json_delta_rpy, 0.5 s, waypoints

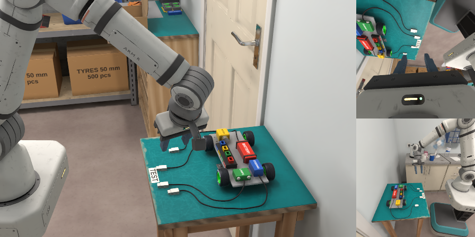R 490 9 190, -18 45 -87, -89 -45 -5, 47. Camera 527 -893 784, -3 86 -50, 100 3 -1

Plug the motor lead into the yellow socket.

{"arm": {"position": {"x": 5.2, "y": 45.4, "z": -30.1}, "rotation": {"roll": -3.7, "pitch": -2.2, "yaw": 22.2}, "grip": 0.35}}
